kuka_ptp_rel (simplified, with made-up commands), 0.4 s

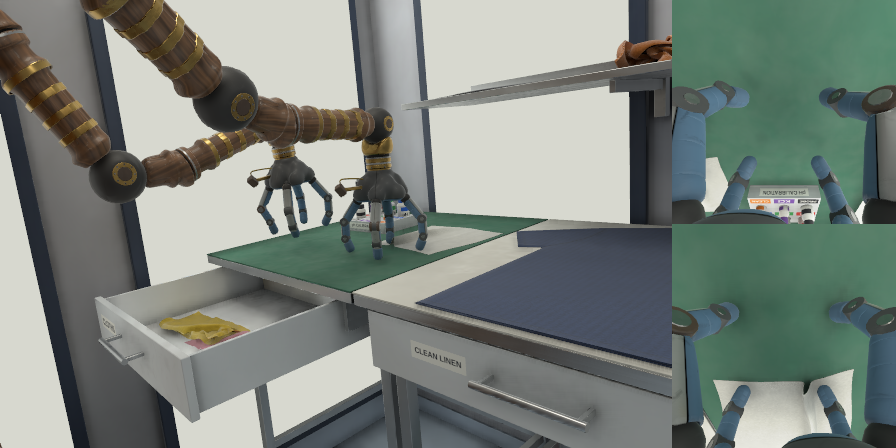R joints -26 47 29 43 -20 -88 -28, 807 -41 820, -3 0 -100, 82 58 -2, 147, tips 0 -84 179, 83 0 179, 0 83 179, -84 0 179. L joints -16 24 16 87 -7 -103 -46, 731 196 869, 11 0 -99, -70 71 -8, 119, tips 0 69 179, 69 0 179, 0 -69 179, -69 0 179. Torso joints 470. Base. Camera 1 -883 1083, 61 77 -17, 77 -63 -11

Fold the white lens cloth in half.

R: PTP_REL {A1 -1.45, A2 -2.15, A3 0.25, A4 4.15, A5 0.64, A6 -1.81, A7 -0.20}
R: GRIP(152.6)
R: SET_thumb({thumb_x 0.0, thumb_y -2.1, thumb_z 0.0})
R: SET_index({index_x 2.3, index_y 0.0, index_z 0.1})
R: SET_middle({middle_x -0.4, middle_y 3.7, middle_z 0.8})
R: SET_ring({ring_x -2.2, ring_y 0.0, ring_z 0.8})
L: GRIP(119.4)
